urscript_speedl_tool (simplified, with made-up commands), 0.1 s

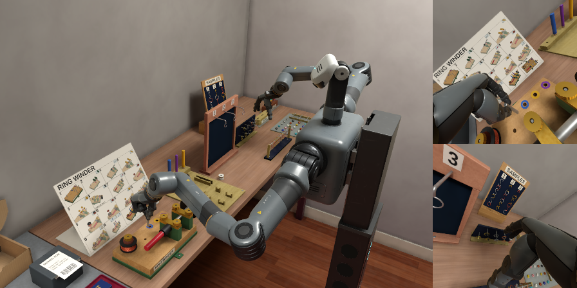R 269 853 1965, -1 100 0, -50 -1 87, 96, tips 17 -11 122, 29 104 124, 6 105 125, -13 40 67. L -217 949 1228, 0 100 1, 77 1 -63, 0, tips 16 -38 123, 24 -56 125, 6 -45 64, -14 -42 56. Base. Camera 1069, 2 47 88, 100 -4 0

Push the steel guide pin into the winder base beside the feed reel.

right: speedl(in_tool([0.000, 0.000, 0.000, 0.00, 0.00, 0.00]), a=5)
right: rq_move(1)
right: set_thumb([0.000, 0.000, 0.000])
right: set_index([0.000, 0.000, 0.000])
right: set_middle([0.000, 0.000, 0.000])
right: set_ring([0.000, 0.000, 0.000])
left: speedl(in_tool([-0.094, 0.072, 0.036, 0.00, 0.00, 0.00]), a=5)
left: rq_move(254)
left: set_thumb([0.000, 0.000, 0.000])
left: set_index([0.000, 0.000, 0.000])
left: set_middle([0.000, 0.000, 0.000])
left: set_ring([0.000, 0.000, 0.000])
set_base([0.000, 0.000, 0.00])
